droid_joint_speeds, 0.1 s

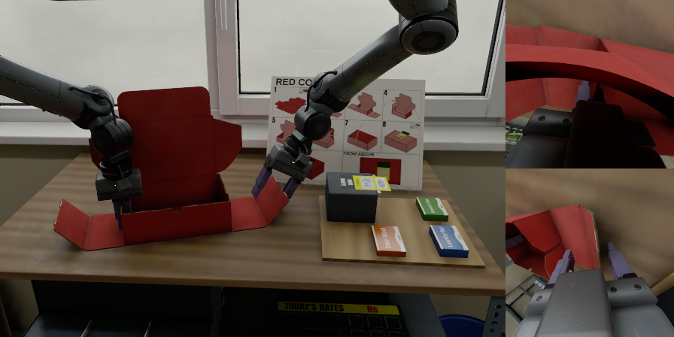R joints 27 47 -69 78 -46 0 96, 351 -224 40, -3 50 -87, 6 -86 -50, 64. L joints 37 26 -88 80 -54 -40 133, 330 120 17, 0 0 -100, 7 -100 0, 7. Torso joints 660. Base. Camera -638 -25 561, 90 -15 -41, -16 -99 -1

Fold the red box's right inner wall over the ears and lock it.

[-0.02, -0.22, -0.01, -0.04, 0.05, -0.17, 0.06, 0.32, 0.00, 0.02, 0.00, 0.01, 0.00, 0.00, 0.00, 1.00, 0.000, 0.000, 0.000, 0.00]
